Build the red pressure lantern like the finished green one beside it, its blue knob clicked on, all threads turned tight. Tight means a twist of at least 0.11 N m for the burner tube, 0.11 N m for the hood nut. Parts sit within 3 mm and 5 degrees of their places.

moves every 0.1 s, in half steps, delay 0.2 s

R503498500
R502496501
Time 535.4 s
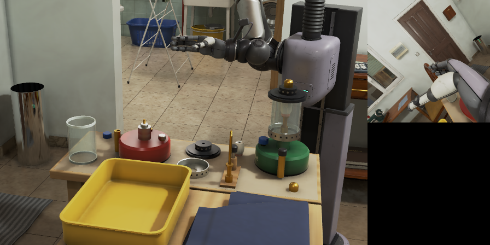C522 R503584606416494446446502584081t513490603i518589604m503590605r489590602e551559676

R502486501e500488500
R502472501e500472500
R503456500e500456500
R503442500e500446500
R503430500e500440503
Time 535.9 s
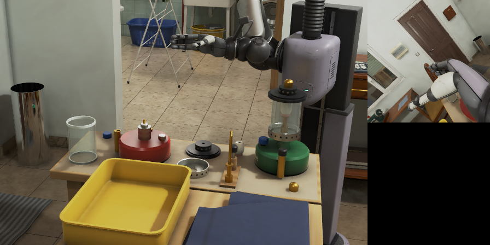C522 R503581606416494446446502584081t513490603i518589604m503590605r489590602e551556677

R502430501e502438504
R502434501e500440503
R502438501e500442500
R503440500e500442500
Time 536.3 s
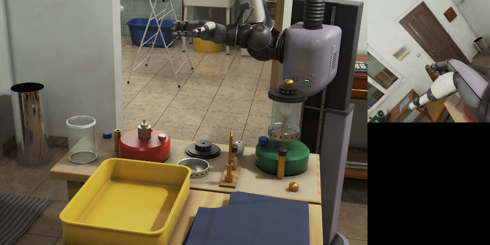C522 R503572606416494446446502584081t513490603i518589604m503590605r489590602e551549677

R503442500e500442500
R503442500e500442500
R503444500e500444500
R502444501e500444500
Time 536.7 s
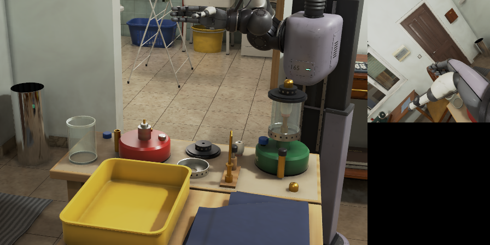C522 R503562606416494446446502584081t513490603i518589604m503590605r489590602e551537677

R502442501e500444500
R502442501e500444500
R503442500e500444500
R503446500e500446497
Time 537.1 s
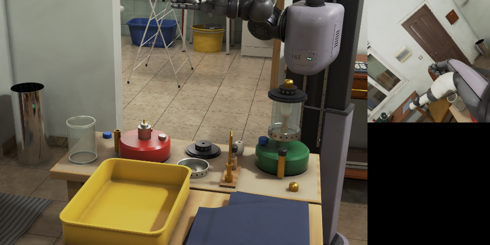C522 R503553606416494446446502584081t513490603i518589604m503590605r489590602e551528677

R503454500e498448496
R503466500e498458496
hold
hold
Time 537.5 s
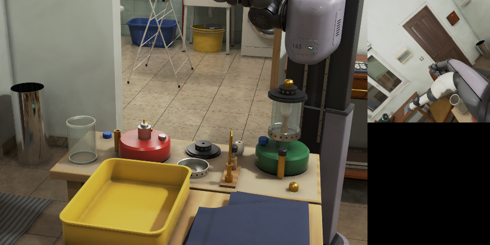C522 R503544606416494446446502584081t513490603i518589604m503590605r489590602e551519677

hold
hold
hold
B502494502
B505481505
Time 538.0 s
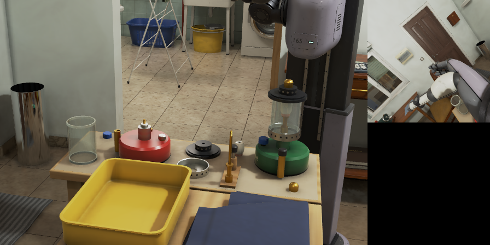C522 R503543606416494446446502584081t513490603i518589604m503590605r489590602e551518676

R496500502 B509466509
B511456512
B512454513
B510461511
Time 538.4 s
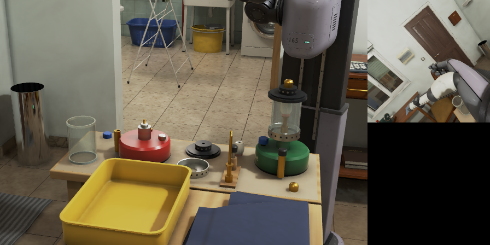C522 R499542606417493445444502583081t513490603i518589604m503590605r489590602e544518677

B507475507
hold
hold
hold
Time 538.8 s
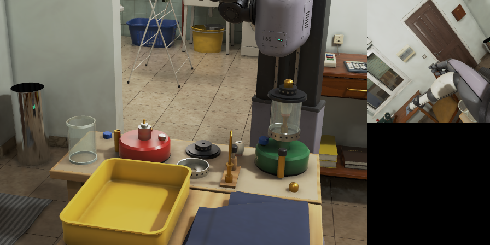C522 R481544608419494442442502581081t513490603i518589604m503590605r489590602e528518679

hold
hold
hold
hold
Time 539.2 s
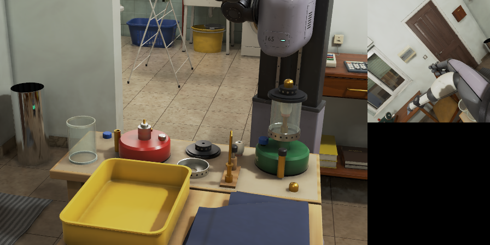C522 R484543607419494442442502581081t513490603i518589604m503590605r489590602e528518679

hold
hold
Ri499500500m500492500r500497501
Ri497500500m500471494r500480499
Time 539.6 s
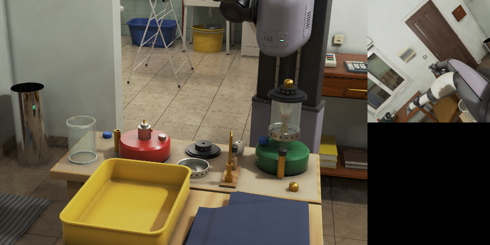C522 R484543607419494442442502581081t513490603i518589604m503590605r489590602e528518680

Ri496500500m501453476r501451484
Ri496500500m502458464r502449462
Rm502477467r502467457
hold
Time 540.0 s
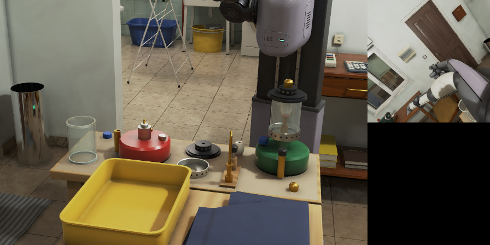C522 R483543607419494442442502581068t513490603i514589604m503550592r490554596e528518680

Rm500498493r500500487
Rm500499495r500501495
R501498501
R495500506500502500500
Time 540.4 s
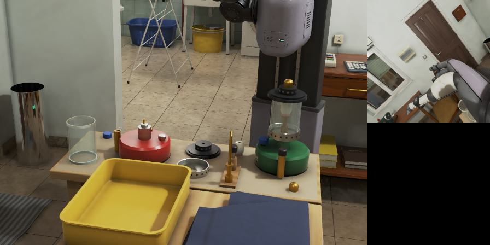C522 R484543607419494442442502581060t513489603i513588604m505537566r491533558e528518680

R477500517500506500500
R452504532499510501500e470502516
R425510553497516500500e450506525
R399518573499520499500e434510534
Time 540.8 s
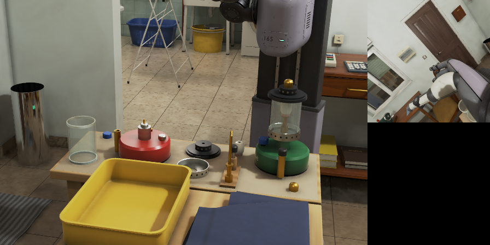C522 R482543608418494443443502582060t513489603i513588604m505536562r491534556e527518680

R379530595500526497500e420516546
R364546617501530499500e411524557
R358568638504532496500e401534567
R357590657505534494500e396544579
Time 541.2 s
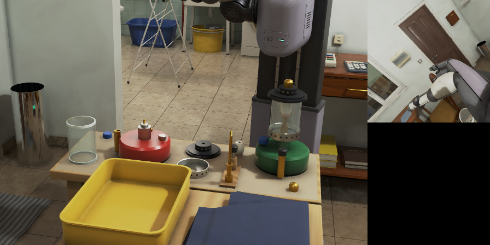C522 R465546621412494453453503588060t513489603i513588604m505536562r491534556e514520687

R368614672507534490500e394558587
R383636683509534487500e397572596
R404658686512530481500e403586601
R425678678516522477500e414596606
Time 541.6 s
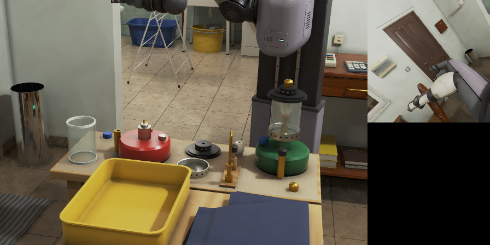C522 R441561646405498470470502595060t513489603i513588604m505536562r491534556e498529701

R444698660517506469500e427606607
R458718627519484461500e442612609
R476730583523458454500e457614604
R497728536526436448500e472606591
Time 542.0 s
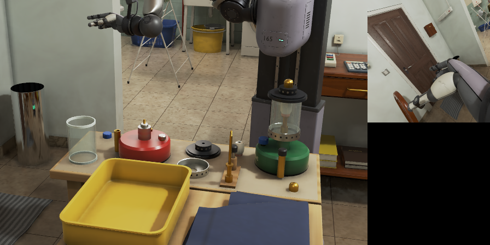C522 R429586672402511481480497598060t513489603i513588604m505536562r491534556e487540713

R523710499526422448500e484592577
R544682478525418452500e493574558
R559654467524420459500e498560547
R566626468521428465500e502548537
